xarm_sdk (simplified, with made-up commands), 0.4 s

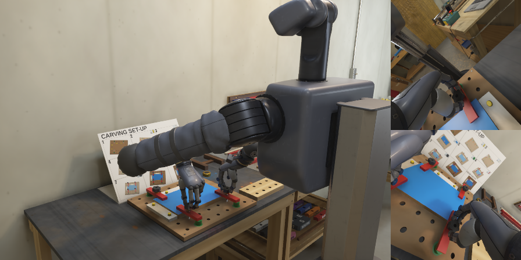R 415 -26 58, 0 1 -100, 99 12 0, 25, tips 15 27 124, 24 67 125, 6 67 125, -10 42 56, -22 42 51. L 391 172 58, 0 0 -100, 100 -2 0, 25, tips 16 -26 124, 24 -67 125, 7 -67 125, -10 -43 56, -22 -42 51. Base. Camera -507 762 628, 79 -55 -26, -57 -82 0
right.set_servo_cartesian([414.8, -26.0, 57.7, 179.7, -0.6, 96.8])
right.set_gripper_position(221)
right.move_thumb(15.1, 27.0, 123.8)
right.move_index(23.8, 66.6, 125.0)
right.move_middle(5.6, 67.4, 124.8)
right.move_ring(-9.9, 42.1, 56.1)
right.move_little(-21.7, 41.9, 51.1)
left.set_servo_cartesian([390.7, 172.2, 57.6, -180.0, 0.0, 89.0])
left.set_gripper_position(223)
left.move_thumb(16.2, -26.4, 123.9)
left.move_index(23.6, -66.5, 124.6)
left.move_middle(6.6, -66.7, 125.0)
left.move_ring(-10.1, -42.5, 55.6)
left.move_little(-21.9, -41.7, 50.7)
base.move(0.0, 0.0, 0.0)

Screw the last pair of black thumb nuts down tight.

right.set_servo_cartesian([414.0, -25.8, 56.8, 179.9, -0.4, 112.0])
right.set_gripper_position(278)
right.move_thumb(15.1, 23.3, 124.1)
right.move_index(23.8, 70.2, 125.2)
right.move_middle(5.6, 71.2, 125.2)
right.move_ring(-10.4, 41.6, 56.6)
right.move_little(-21.2, 41.5, 51.4)
left.set_servo_cartesian([389.2, 171.2, 57.1, -180.2, -0.2, 103.9])
left.set_gripper_position(281)
left.move_thumb(16.6, -22.6, 124.2)
left.move_index(23.6, -70.4, 124.7)
left.move_middle(6.6, -70.4, 125.0)
left.move_ring(-10.6, -42.0, 56.0)
left.move_little(-21.4, -41.4, 51.0)
